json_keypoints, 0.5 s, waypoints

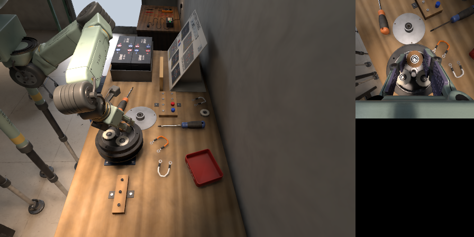R 578 -299 124, 29 42 -86, 83 -56 1, 41. Camera 649 -766 636, 18 66 -73, 98 -19 7
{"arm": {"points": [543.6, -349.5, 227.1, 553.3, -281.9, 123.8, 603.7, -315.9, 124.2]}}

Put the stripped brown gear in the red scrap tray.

{"arm": {"points": [580.2, -305.9, 294.9, 568.9, -277.7, 176.1, 610.9, -307.0, 176.2]}}
